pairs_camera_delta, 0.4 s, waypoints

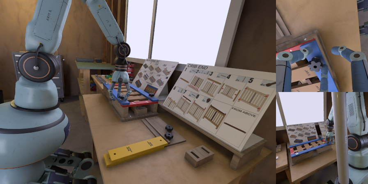R -102 31 689, -9 96 28, -91 -19 36, 52, tips 0 -33 147, 29 17 146, -26 23 147. Base. Camera 340, 8 -96 -28

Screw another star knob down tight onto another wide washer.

position x=+28 y=-2 z=+13 rotation rx=+0.6 ry=-7.9 rz=-2.3 grip=+1 thumb thumb_x=+0 thumb_y=+0 thumb_z=+0 index index_x=+1 index_y=+0 index_z=+0 middle middle_x=-3 middle_y=-4 middle_z=+0 | base forward=+0 left=+0 turn_left=+0.0
